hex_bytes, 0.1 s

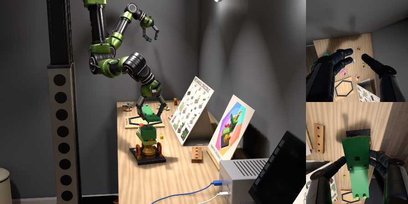R -14 451 1692, -2 100 2, -97 -1 -26, 48, tips 0 -32 145, 12 33 146, -12 33 147. L -5 205 2727, 31 91 26, 95 -27 -17, 20, tips 0 19 146, 12 -18 146, -12 -17 147. Base. Camera 650, 0 23 97, 100 1 0

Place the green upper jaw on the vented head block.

801807801800800800BC5800800800800800800800800800800800800800800800D85800800800800800800800800800800800800
